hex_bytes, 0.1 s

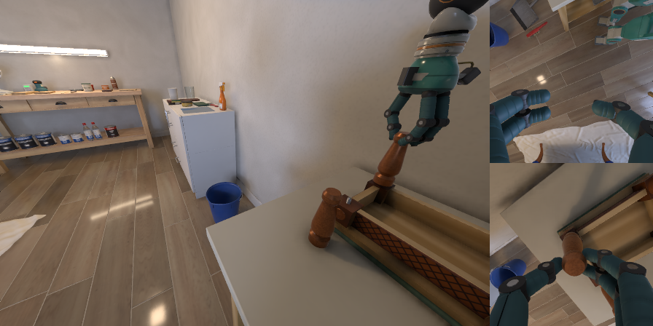R 346 117 348, 1 100 -3, -1 -3 -100, 21, tips 0 -18 145, 12 22 146, -12 20 146. L -302 -36 162, 0 100 0, 4 0 -100, 48, tips 0 33 130, 12 -32 131, -12 -32 130. Base. Head 0 28. Camera 1068, 0 47 88, 100 0 0

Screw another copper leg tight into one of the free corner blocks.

8007FF807800800800F328008008008008008008008008008008008008008008009E1800800800800800800800800800800800800800800
